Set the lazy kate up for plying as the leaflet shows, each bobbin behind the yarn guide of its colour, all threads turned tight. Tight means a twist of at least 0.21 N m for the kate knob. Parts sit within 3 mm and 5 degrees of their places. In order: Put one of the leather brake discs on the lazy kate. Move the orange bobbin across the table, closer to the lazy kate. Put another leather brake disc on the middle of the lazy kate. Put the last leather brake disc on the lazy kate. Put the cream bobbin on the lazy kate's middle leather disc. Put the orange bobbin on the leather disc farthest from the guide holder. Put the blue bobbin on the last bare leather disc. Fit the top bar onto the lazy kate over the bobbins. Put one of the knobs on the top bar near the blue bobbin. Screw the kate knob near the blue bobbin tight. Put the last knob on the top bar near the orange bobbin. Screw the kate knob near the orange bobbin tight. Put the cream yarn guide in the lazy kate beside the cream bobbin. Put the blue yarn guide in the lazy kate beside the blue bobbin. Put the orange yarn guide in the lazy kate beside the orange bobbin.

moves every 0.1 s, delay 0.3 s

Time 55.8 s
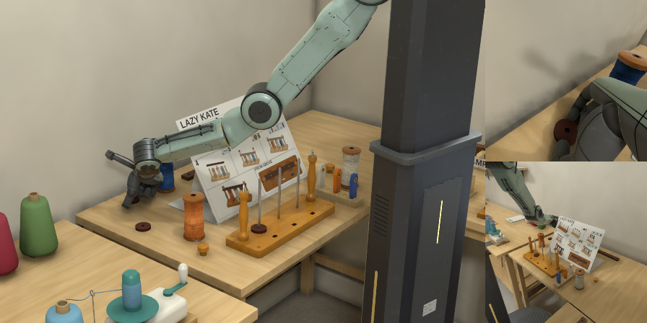C523 R420750770464593510527500596021t523528628i523583630m508553586r486548576e511659720

R500483499
R502475496m500500499r500501499
R505471488r500501500
R508471480501500500500t500503499i501497499
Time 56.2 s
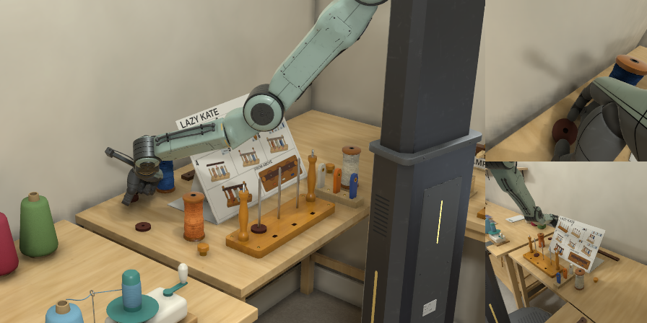C523 R420747770464593510528500596020t523528629i523583630m508553581r486549572e513660719

R510474471501500501500t500504499i501496499m500500499r500501499
R514480461m500501498r500501498
R518484455t500504499i500495499m500501497r500501497
R520485453500501500500t500505498i500495498m500501497
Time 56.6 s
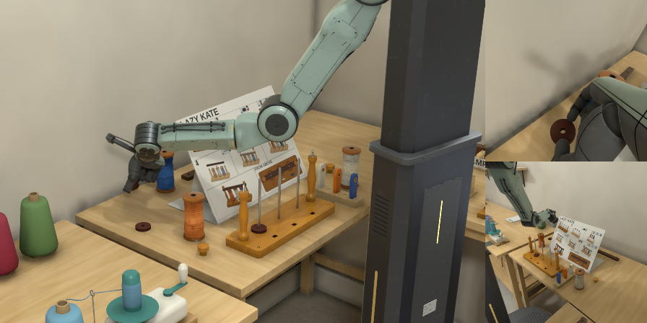C523 R422734763464593511528500596019t523529629i523582630m508553580r486550572e521666716

R523485454500501501500t500506498i501494498r500501498
R527484458i501494498
R533483464
R539482470500500500500
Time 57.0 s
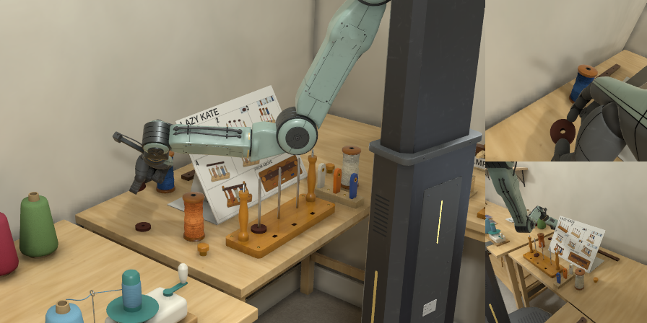C523 R430726744463592511528500596020t523529629i523582630m508554577r486551569e531671709

R544482478
R548482487500501500500
R549483494500501501500
R550483500
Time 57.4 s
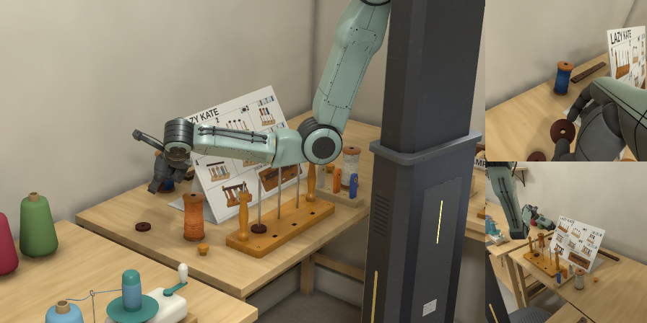C523 R446718729461592512528500596019t523529629i523582631m508554577r486552568e545676705

R551483503
R551484505
R550484506
R550484506501501500500
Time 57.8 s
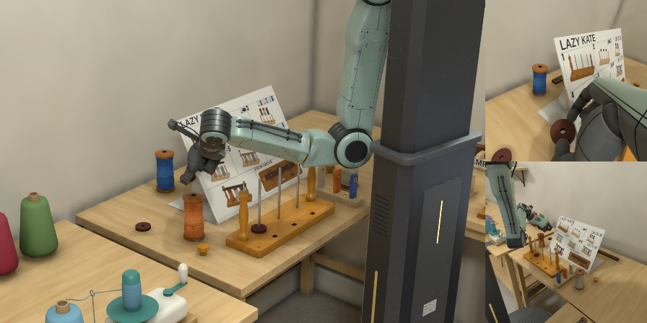C523 R467710727460591512529500596019t523529629i523582631m508554577r486552568e564679707

R551484506501501501500
R550484505
R551484505
R551483506500501500500
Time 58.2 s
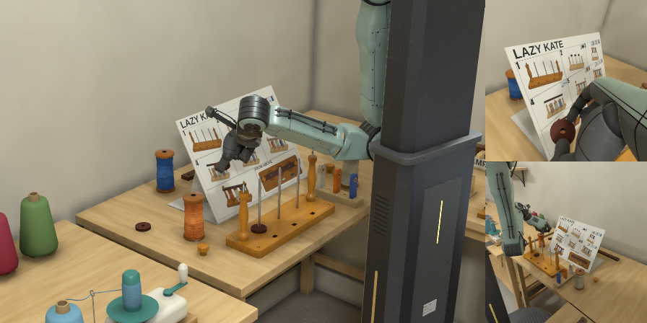C523 R489703729460591512529500596019t523529629i523582631m508554577r486552568e584679712

R548490506
R543505505
R532517504501500500500
R516522502t500505498i501495498m500500499
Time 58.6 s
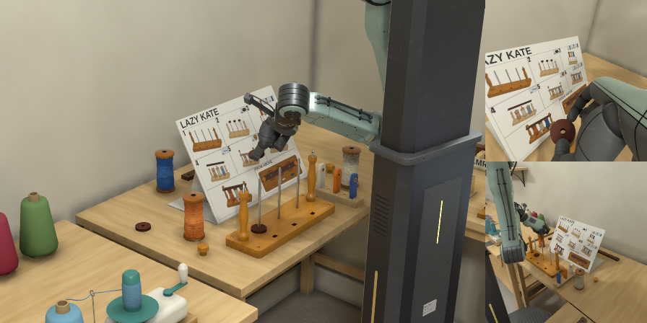C523 R512695731459590513530500595019t523529629i523582631m508554577r486552568e604673720

R504519500500501500500
R500510499t500504499i500496499
Rt500503499m500500501r500499501
R500500500i500497499m500499503r500499502
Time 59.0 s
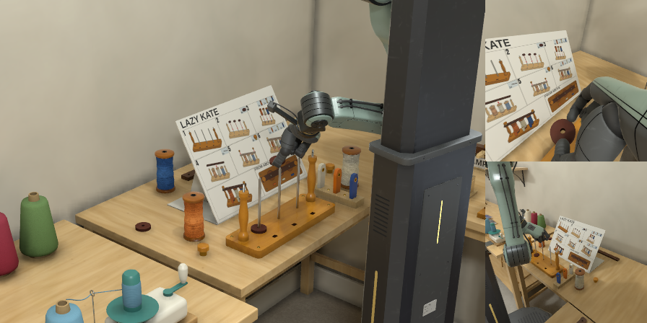C523 R523703732458590513530500595019t523529629i523582631m508554576r486552568e617666731

Rm500499504r500498503
R501500500499500501500m500499504r500499503
R502499499498500503500
R504498499497500504500
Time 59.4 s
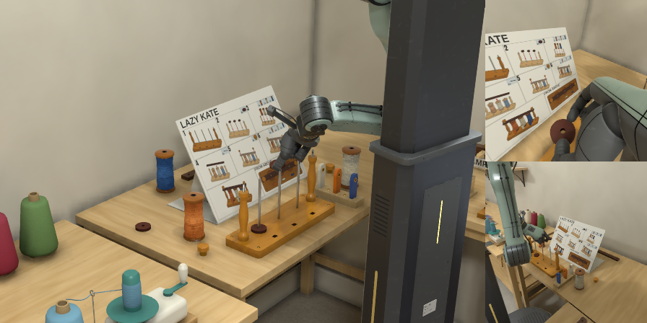C523 R523704732458590514531500595019t523529629i523582631m508553578r486551569e617666731

R505498499497500504500
R504499499498500503500
hold
R500500500
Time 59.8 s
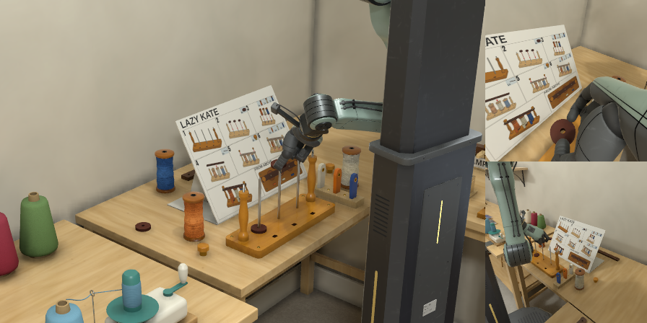C523 R524704732455588511531504595019t523529629i523582631m508553581r486550571e620664733

hold
hold
R500506500
R500512501
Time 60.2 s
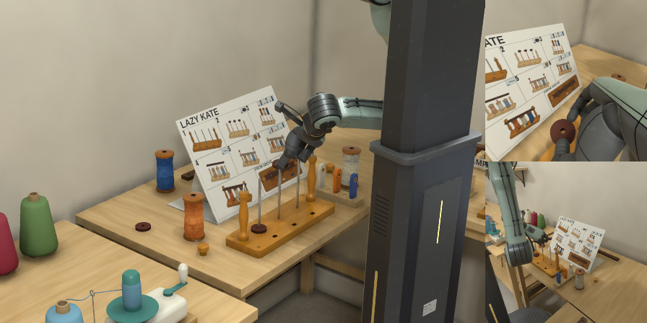C523 R525703731453588510531506595019t523529629i523582631m508553581r486550571e621663735

R500516501
R500519500
R500528499
R500538500
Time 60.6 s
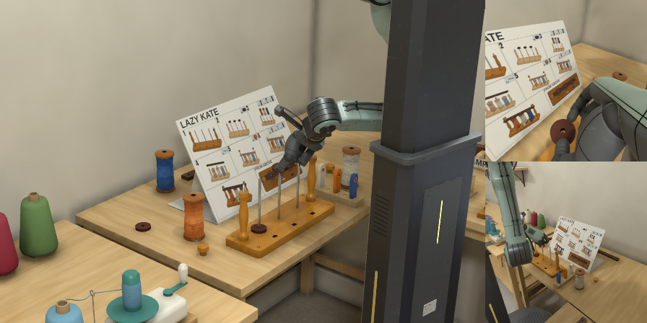C523 R525707732453588510531506595019t523529629i523582631m508553581r486550571e622663735

R500544500m500500501r500500501
R501545500i500496499
R500542500t500504499m500500499r500500499
R500538500t500505498i501495498m500501497
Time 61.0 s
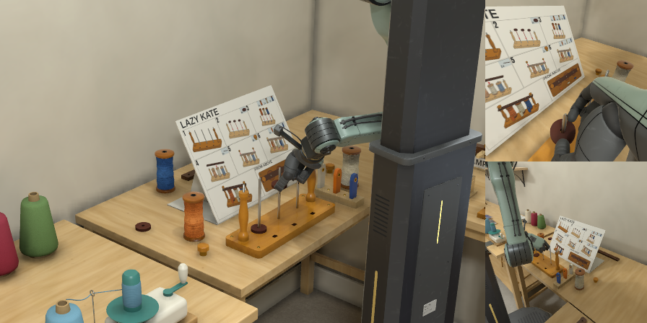C523 R524721732453588510531506595019t523529629i523582631m508553581r486550571e621663735

R501528500m500500497r500501497
R501517500t501506498i501494498m500501497r500501497
R500508500m500501497
Rt501505498i501495498r500501498
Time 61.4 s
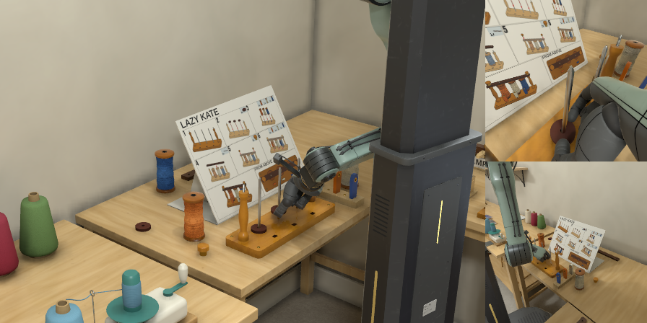C523 R525739732453588510531506595019t522529629i523582631m508553579r486550571e619664734

Rt500503499i500497499m500500499r500501500
Rm500499502r500499502
Rt500502499i500498499r500499502
Rt500501500i500499500m500500501r500499500
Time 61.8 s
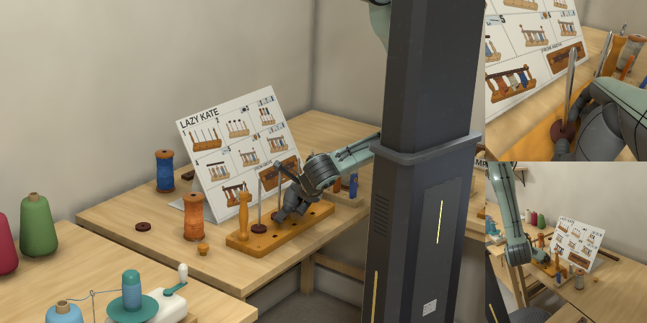C523 R525742732453588510531506595020t523529629i523582631m508554576r486552568e618665733

Rt500499500i500501500m500501498r500501498
Rm500501498
Rt500499500i500501500
Rt500498500i500502500m500500501r500500501
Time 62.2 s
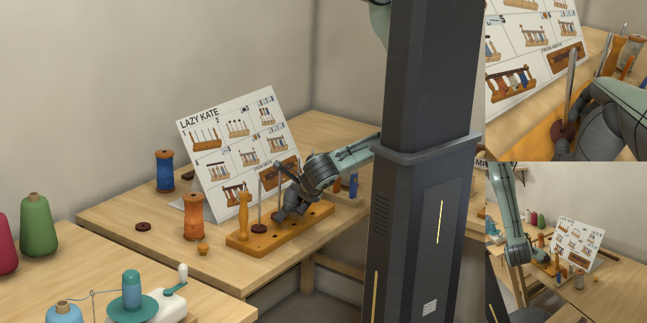C523 R525742732453588510531506595019t523529629i523582631m508553578r486551569e618665733

Rt499495500i499506500m500499506r500498506
Ri499506500m500500507r500499506
Rm500500507r500499506
Rt500499499m500500507r500499506
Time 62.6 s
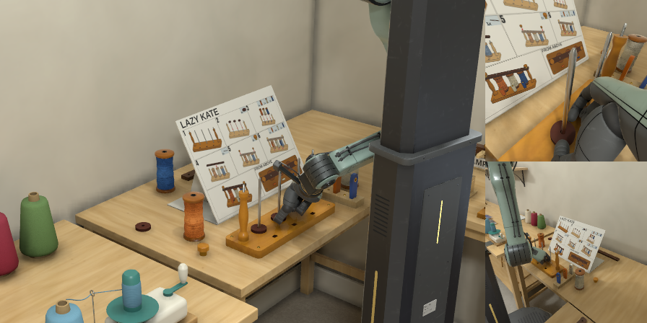C523 R525742732453588510531506595022t523527629i523584631m508554577r486552568e618665733

R500498500m500499506
R500487500r500499504
R500473500m500499502
R500462500500498500500
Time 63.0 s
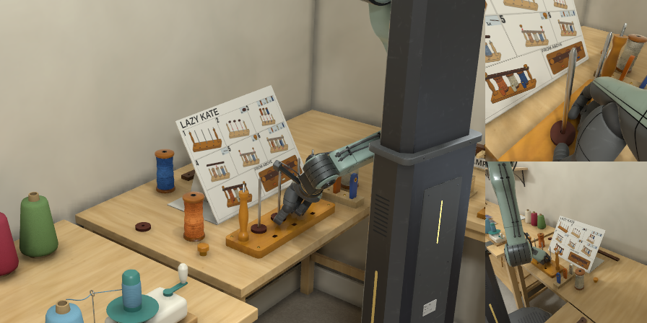C523 R525742732453588510531506595029t522523629i522589631m508553586r486549577e618665733

R500455500500496500500
R500449500501494500500
R497446500501492500500
R487450497501490499500
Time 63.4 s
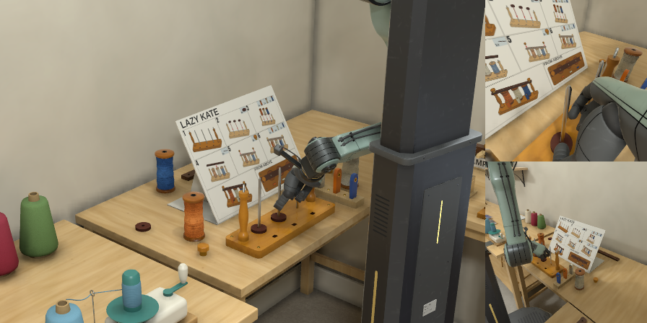C523 R525729731453588509529506596028t522523628i522589631m508552589r486549579e621663734

R474457492501489499500
R461473486501489500500
R451490483502489500500
R446501485502490500500
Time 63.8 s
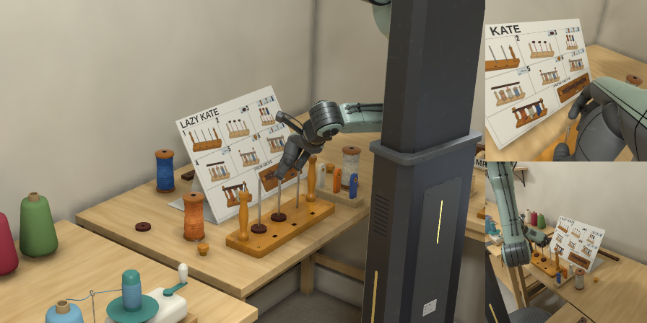C523 R521707730454588503516505599028t522523628i522589631m508552589r486549579e625661734

R446506488501491500500
R446508491500491500500
R446509495500490500500
R446509501501490500500
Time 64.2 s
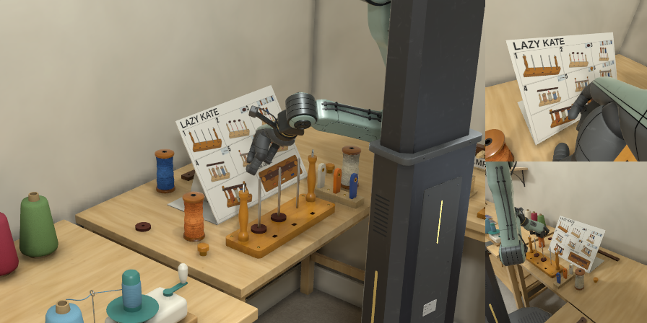C523 R500703724454589498500503600028t522523628i522589631m508552589r486549579e611670723

R446510506501491500500
R446510510501491500500
R446510513501491500500
R447510514501492500500
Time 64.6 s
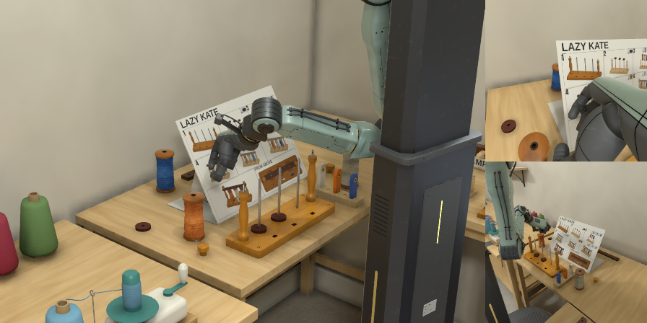C523 R476707722456590492486502599028t522523628i522589631m508552589r486549579e594677713

R447510515501492500500
R447510515501491500500
R447511515501491500500
R447511514500492500500
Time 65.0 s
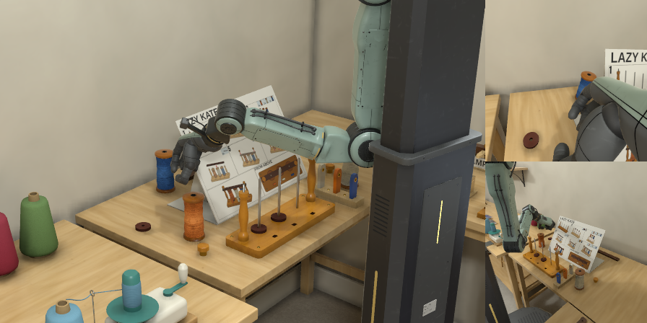C523 R452712728459590487472501596028t522523628i522589631m508552589r486549579e575679709

R448512514500492500500
R452518513501491500500
R459525512501491500500
R475528508501493500500
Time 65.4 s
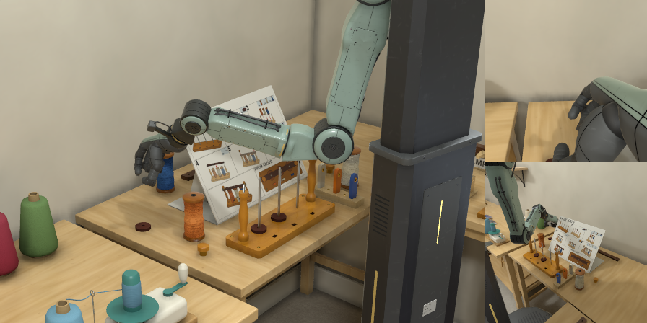C523 R429716734462591482460501591028t522523628i522589631m508552589r486549579e554678710

R490525503501495501500
R498515500
R501505500
R501501500500500500500
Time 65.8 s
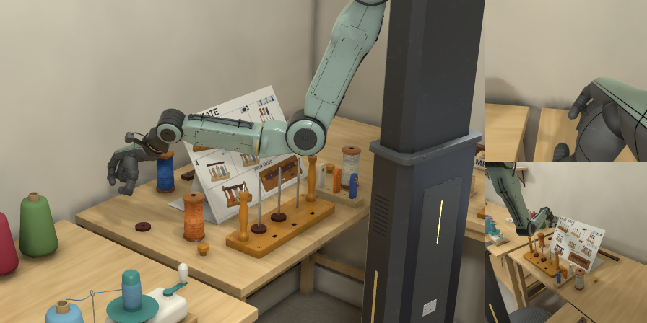C523 R414727738466591479448501586028t522523628i522589631m508552589r486549579e539674714

hold
hold
B499500500
B493500500
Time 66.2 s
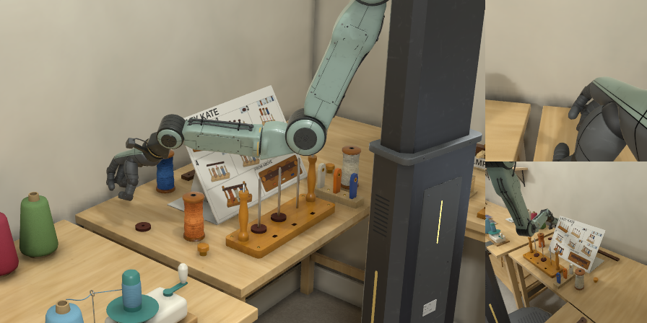C523 R414729738465591478447500585028t522523628i522589631m508552589r486549579e538674714

B481500500
B468500500
B458500500
B451500500
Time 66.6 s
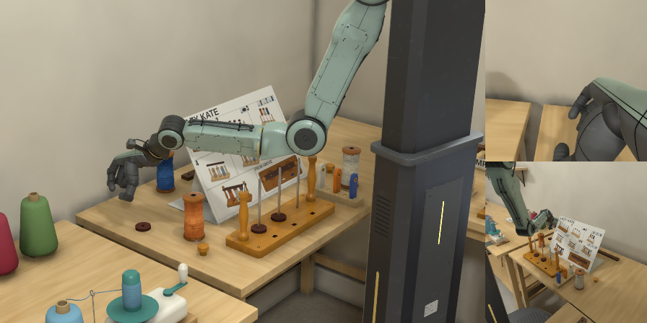C523 R415730737465591478447500585028t522523628i522589631m508552589r486549579e539674713

B448500500
B448500501
B453500501
B460500500
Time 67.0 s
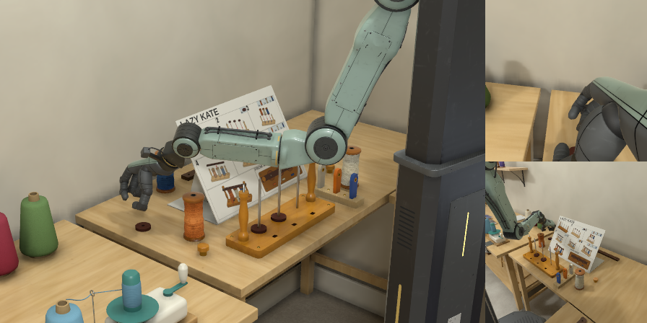C523 R427729721465591478447500585028t522523628i522589631m508552589r486549579e549674699

B471500500
B484500500
hold
hold
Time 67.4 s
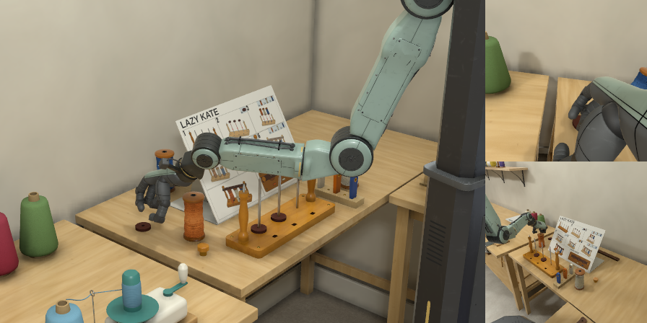C523 R439729705465591479447500585028t522523628i522589631m508552589r486549579e562674682

hold
hold
hold
hold
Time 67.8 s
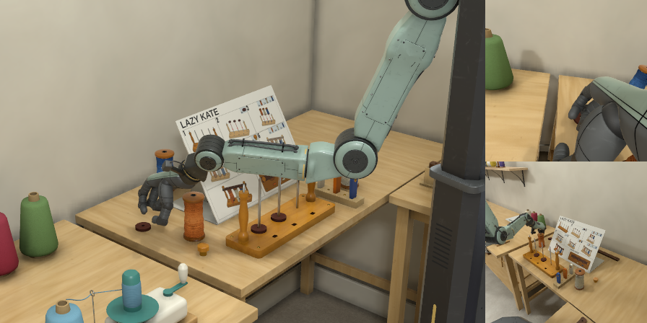C523 R439730703465591478447500585028t522523628i522589631m508552589r486549579e564674679

hold
hold
R497505510500497500500
R494509520501492499500
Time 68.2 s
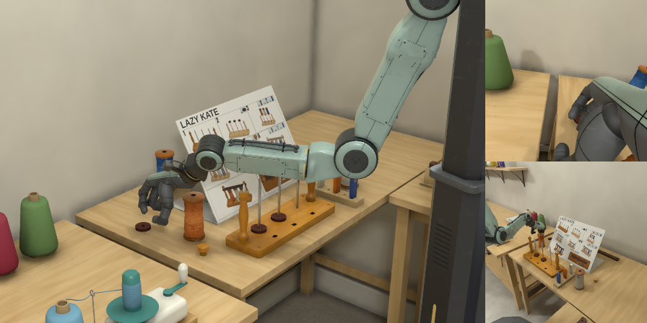C523 R440729703465591478447500585028t522523628i522589631m508552589r486549579e564674679

R490514531501488499500
R487518539501486499500
R487519540501487499500
R488517536501488499500
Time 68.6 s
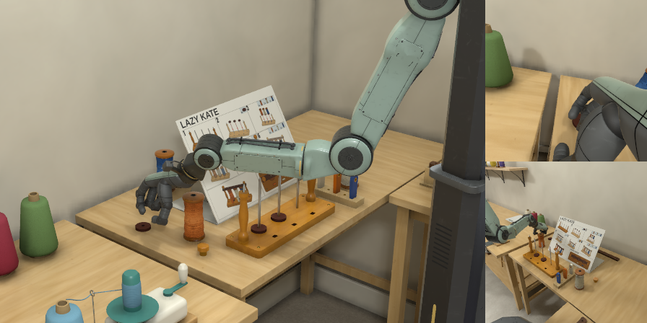C523 R438732709468592476440500580028t522523628i522589631m508552589r486549579e562673681

R492516527501490499500
R496515516501494500500
R499512507
R500505502
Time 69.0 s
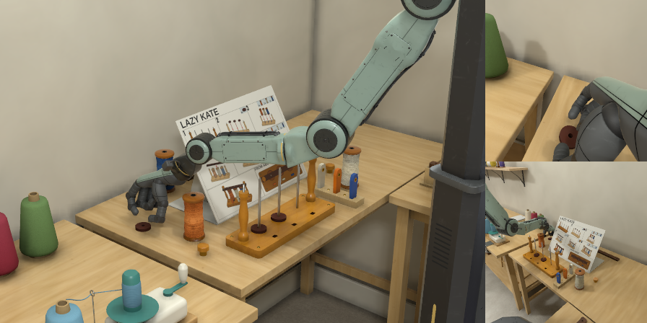C523 R433741725475593471426501567028t522523628i522589631m508552589r486549579e551666692

hold
hold
R500501500
R499506500
